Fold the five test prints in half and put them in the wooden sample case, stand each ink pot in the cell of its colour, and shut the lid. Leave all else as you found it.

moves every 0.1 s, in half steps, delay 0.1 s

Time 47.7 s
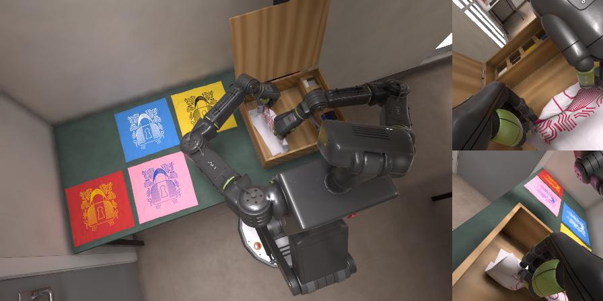C571 R558779364501600500406501466000t518540622i523553625m505545624r487547622l473549609e653738384 L545779399500600500406500466000t515460622i522451625m503456624r488453622l472451610e474738336

R533518510 L534516510
R533516510 L533516510
R529512509 L529514509
R525510508 L525512508
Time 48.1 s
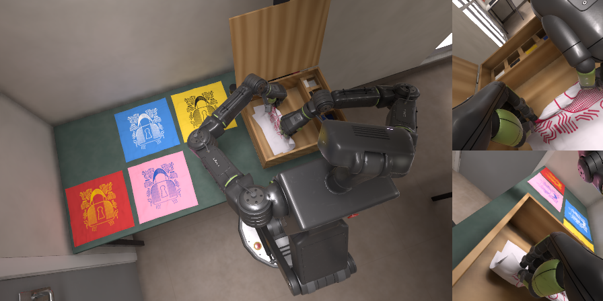C571 R565783367501600500406501466000t518540622i523553625m505545624r487547622l473549609e661737380 L552783402500600500406500466000t515460622i522451625m503456624r488453622l472451610e480740340

R519508506 L520508504
R511506503500500500500 L514504502
R506502500
hold
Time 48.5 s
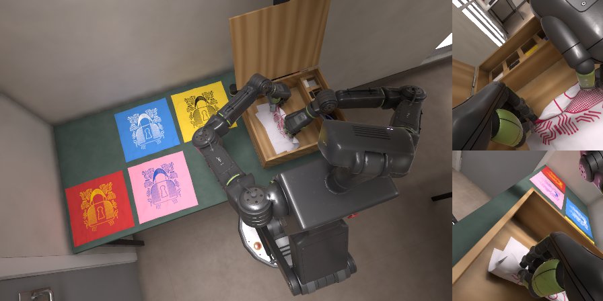C571 R569785368501600500406501466000t518540622i523553625m505545624r487547622l473549609e664737378 L555784403500600500406500466000t515460622i522451625m503456624r488453622l472451610e482741341

hold
L499498498
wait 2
L499498498
R497498497
hold
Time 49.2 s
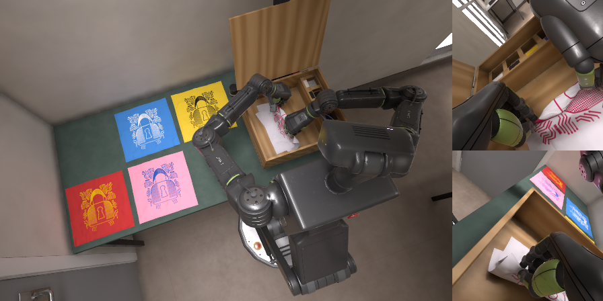C571 R569785368501600500406501465000t518540622i523553625m505545624r487547622l473549609e664737378 L555784403500600500406500466000t515460622i522451625m503456624r488453622l472451610e482741341

hold
hold
R502500499 L501500498
R506504500 L504504501
R510508501 L510506503
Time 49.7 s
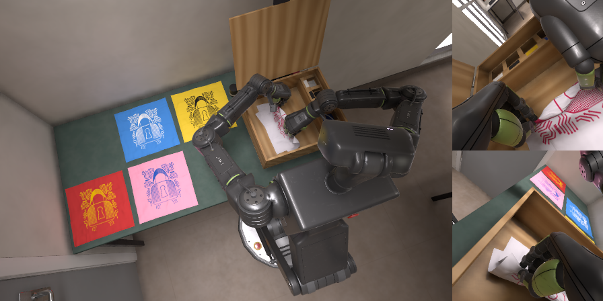C571 R569785368501600500406501465000t518540622i523553625m505545624r487547622l473549609e665737378 L556785403500600500406500466000t515460622i522451625m503456624r488453622l472451610e483741341

R513510504 L512508502
R515512505 L514512502
R517514505 L517514505
R517514505 L517512505e518500510
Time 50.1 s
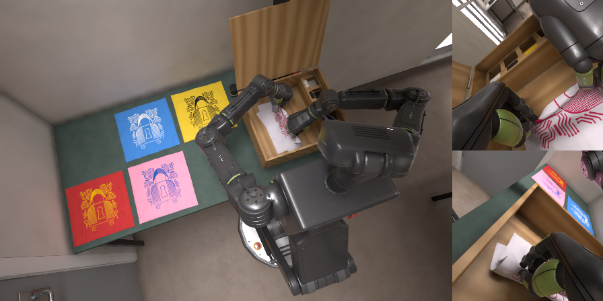C571 R572788369501600500406501465000t518540622i523553625m505545624r487547622l473549609e667737377 L558787404500600500406500466000t515460622i522451625m503456624r488453622l472451610e485742342

R519514506 L517512505e516498509
R519516506 L517512505
R517516505 L517514505
R515512505 L516512503
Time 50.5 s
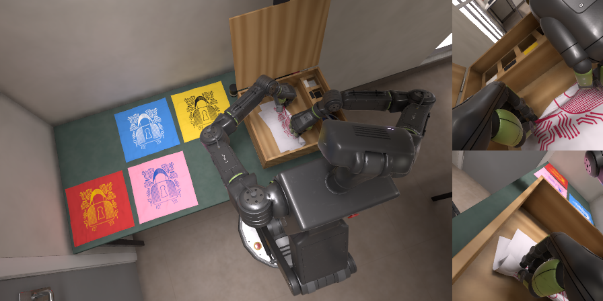C571 R577792371501600500406501465000t518540622i523553625m505545624r487547622l473549609e671736373 L563791406500600500406500466000t515460622i522451625m503456624r488453622l472451610e490742344

R514510502 L512510502
R510508501500500500500 L510506501
R506506502 L506504502
hold
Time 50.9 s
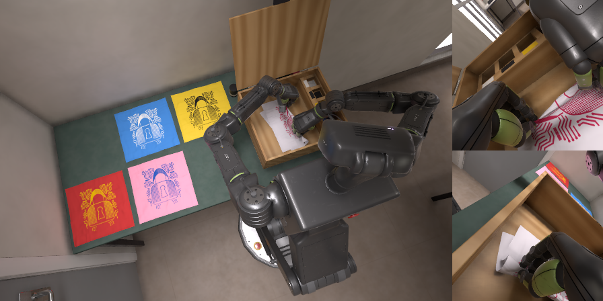C571 R579794372501600500406501465000t518540622i523553625m505545624r487547622l473549609e673736372 L565793407500600500406500466000t515460622i522451625m503456624r488453622l472451610e492743345

hold
L499498498
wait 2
R498498501 L498498501
R496498505 L496498507
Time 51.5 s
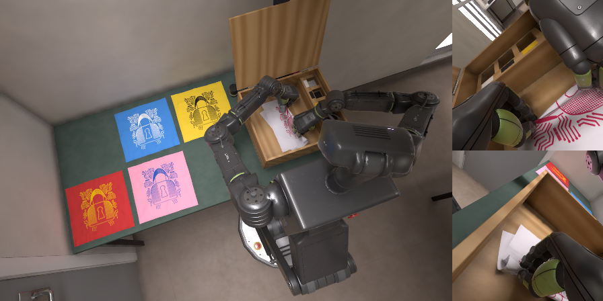C571 R580794373501600500406501465000t518540622i523553625m505545624r487547622l473549609e673736372 L565794407500600500406500466000t515460622i522451625m503456624r488453622l472451610e493743345

R496498507 L495496509
R496498507 L496496507
hold
R498498499 L498498499
